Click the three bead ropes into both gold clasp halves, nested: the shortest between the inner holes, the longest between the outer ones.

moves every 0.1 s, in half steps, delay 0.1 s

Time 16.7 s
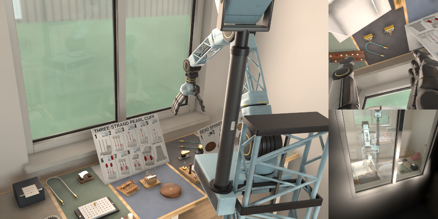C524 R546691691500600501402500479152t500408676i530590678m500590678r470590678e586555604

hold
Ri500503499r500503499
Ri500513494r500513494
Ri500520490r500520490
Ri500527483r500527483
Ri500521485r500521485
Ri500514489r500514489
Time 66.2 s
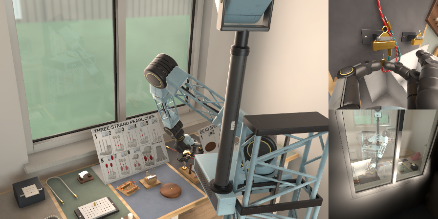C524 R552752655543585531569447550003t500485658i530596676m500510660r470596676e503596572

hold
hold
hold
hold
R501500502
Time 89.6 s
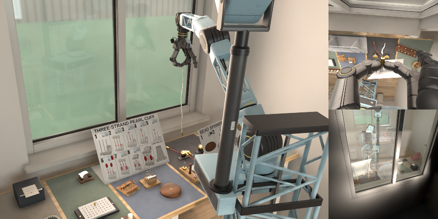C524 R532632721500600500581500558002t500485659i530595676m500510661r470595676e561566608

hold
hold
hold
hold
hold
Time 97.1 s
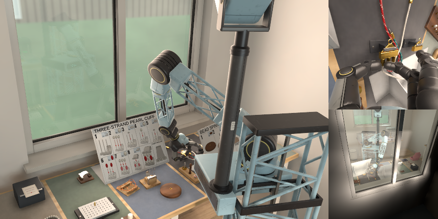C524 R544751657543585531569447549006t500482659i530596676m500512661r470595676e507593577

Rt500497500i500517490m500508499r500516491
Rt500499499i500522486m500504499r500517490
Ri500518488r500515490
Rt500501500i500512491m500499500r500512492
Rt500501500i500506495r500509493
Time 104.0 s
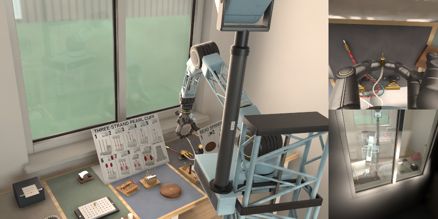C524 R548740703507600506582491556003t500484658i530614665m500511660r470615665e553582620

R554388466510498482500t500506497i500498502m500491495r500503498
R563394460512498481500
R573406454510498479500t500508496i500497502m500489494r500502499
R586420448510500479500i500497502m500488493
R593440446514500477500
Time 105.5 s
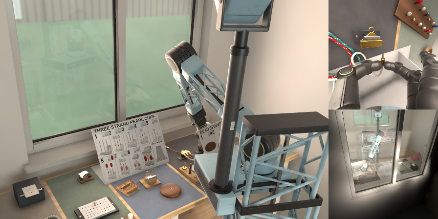C524 R584747678541586529570450551003t500485658i530603672m500511661r470607671e524591602

R502528499i500497502r500504497
R500514500m500479486r500502498
hold
Rt500514491i500497501m500478485r500502498
hold
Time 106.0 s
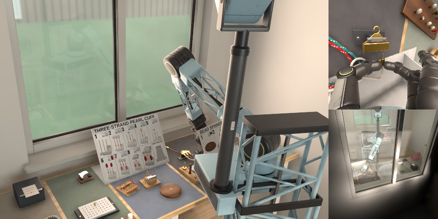C524 R584752678540587529571450550003t500485658i530599674m500511661r470605672e523594604

Rt500515490i500497501m500477484r500504497
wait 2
R499500506i500498501r500505497
R495500510
R493500511
R495500510
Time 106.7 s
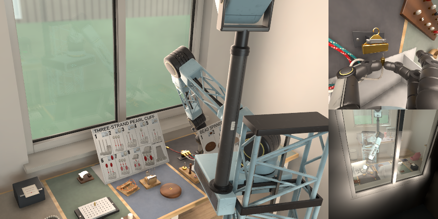C524 R583752680540587529571450550003t500485658i530595676m500511660r470606672e523594605

R495500510
R494500509
hold
hold
hold
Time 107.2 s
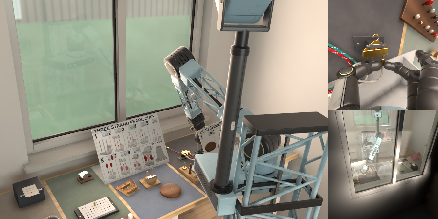C524 R582752681540587529571450550003t500485658i530595676m500511660r470607671e523595605

R494500509
R490500514
R488498515
R488498515
R487498517
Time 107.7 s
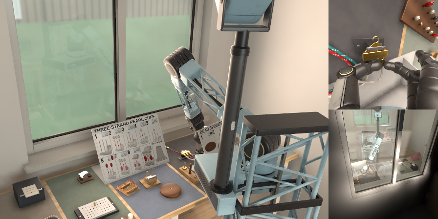C524 R581752683541587529571450550003t500485658i530595676m500511660r470607671e523596605

R487500517
hold
hold
hold
hold
R498500501
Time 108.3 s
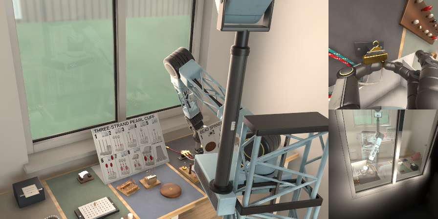C524 R580752684540587529570450551002t500485658i530595676m500511660r470607671e523596605

R501500497
hold
R501500497
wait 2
R500500500
R498500501t500511494m500482489
Rt500504498m500493497
Rt500499500m500500501
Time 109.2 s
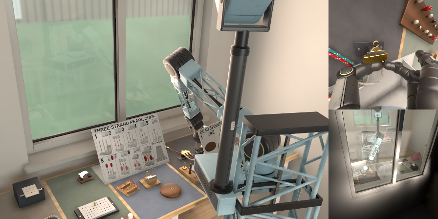C524 R580752684540587529570450551002t500485658i530595676m500511661r470607671e523596605

Rm500501500
Rt500499500
Rt500498500m500501500
Rt500496500m500503500
Rt500493500i500510495m500507499r500506496
Ri500517491r500507495
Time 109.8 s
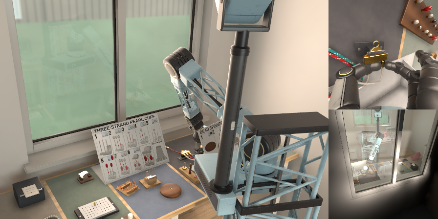C524 R580752684540587529570450551010t500482658i530597675m500515661r470608670e523596605

Rt500494500i500517490m500503499
Ri500516489r500511491
Ri500513491r500509492
Ri500509493r500509493
Rt500500501i500506495r500509492
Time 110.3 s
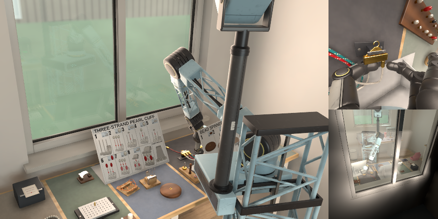C524 R580752684540587529570450551018t500477657i530623659m500518660r470617664e523596605

Rr500507493
Rt500497501i500503497m500503501r500505496
R500494496i500505496m500503500
R499484487
R489460479498500504500m500501500r500504496
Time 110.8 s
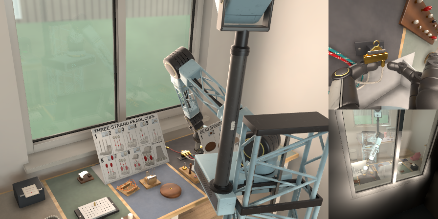C524 R580750683540587529570450551023t500475658i530622659m500520660r470622660e523594604

R473442479494500506500t500501500
R444434493488498515500t500503500e568412488
R412442511483492522500r500503497e597412512
R392464528478488526500
R379490536477486527500
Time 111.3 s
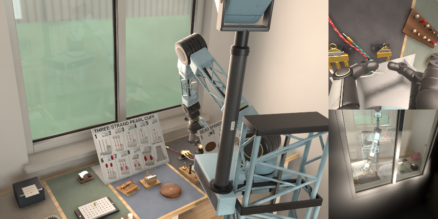C524 R562737683526594521573466559021t500477658i530624658m500521660r470621661e539576603

R369514540477484527500r500503497
R371530539477484527500
R378538532478484526500
R388538528482486521500r500503497
R414528521488488515500
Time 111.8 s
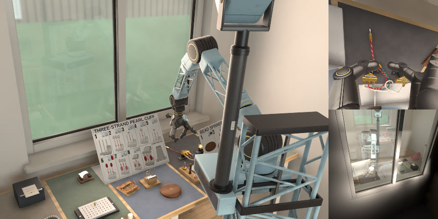C524 R530744691506600505568493573020t500477658i530624658m500521660r470619662e550584619

R440520514492494510500r500503497
R462514507495498508500r500506495
R474510507
R485506502r500505496
Rr500503497
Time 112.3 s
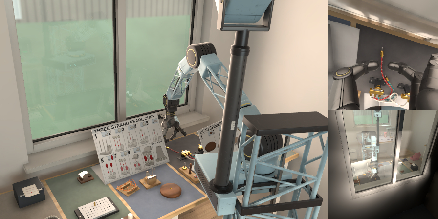C524 R519748694501600501566499575020t500477658i530624658m500521660r470623658e549590623

hold
hold
R497524499500498500500
R494548499
R494562499500498500500
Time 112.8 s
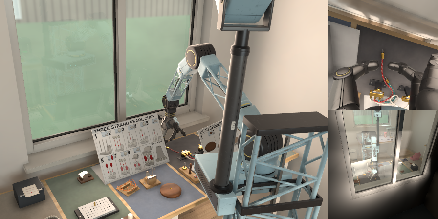C524 R519752693501600501566499575020t500477658i530624658m500521660r470625657e548594625

R496560500501498502500
R499544498
R500524500
R500508500
R500504500
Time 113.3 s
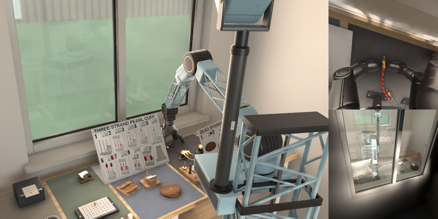C524 R518762693500600501565499576020t500477658i530624658m500521660r470625657e547600628

hold
hold
R506500498
R510498496t500499500
R508500497
R503504498t500501500i500501499m500498500
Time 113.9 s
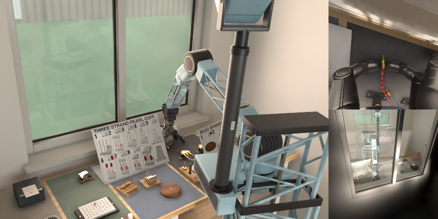C524 R519762693500600501565499576020t500477658i530624658m500521660r470625657e547599628

Rt500505500m500495500
hold
Rm500495500
Rt500503500m500495500
Rt500503500m500495500
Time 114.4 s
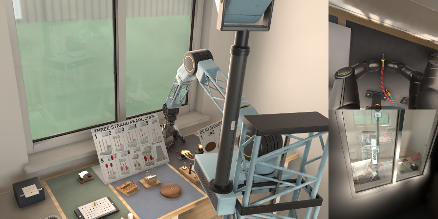C524 R519762693500600501565499576011t500481657i530623659m500515660r470625657e547599628

Rt500503500m500495500
Rt500500501m500500501
Rt500501499i500501499m500496498r500498502
R500504500i500499500r500495504
Rt500503499i500499501m500495498r500494505
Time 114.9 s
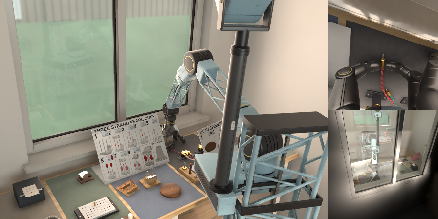C524 R519762693500600501565499576006t500483657i530621660m500512659r470623659e547600629

Ri500499500r500495504
R499500498
R500492500i500499500r500497503
R502480499t500503499i500497503r500497503
R505460497502500499500
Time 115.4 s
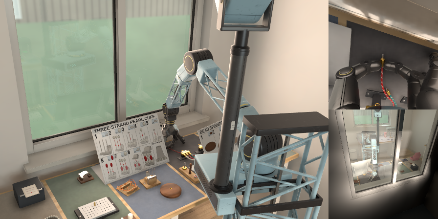C524 R520760693500600501565499576004t500484658i530620661m500510660r470619662e548598628

R511440495502504496500t500503499i500496503m500495498r500501499
R526412488510510489500t500504498i500499500m500494497
R545394481515516483500i500499500m500493497r500501499
R555386475519518481500t500505497i500497502m500492496
R564392474518518479500t500506497i500496503r500501499
